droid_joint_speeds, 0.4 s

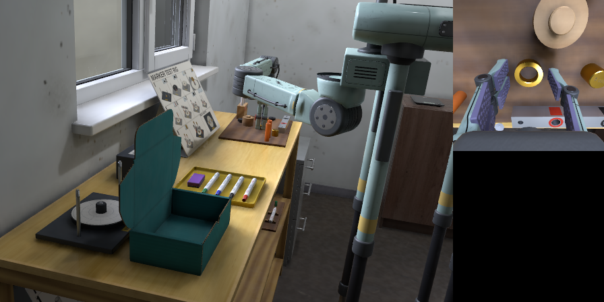R joints 29 94 89 67 -94 -92 -97, 520 -565 32, 0 0 -100, 2 -100 0, 56. Torso joints 618. Base. Camera 219 1274 521, 22 -92 -32, -96 -26 7

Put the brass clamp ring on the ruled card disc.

[0.00, 0.01, 0.04, 0.00, -0.02, 0.03, 0.00, 0.53, 0.001, 0.000, 0.000, 0.000]
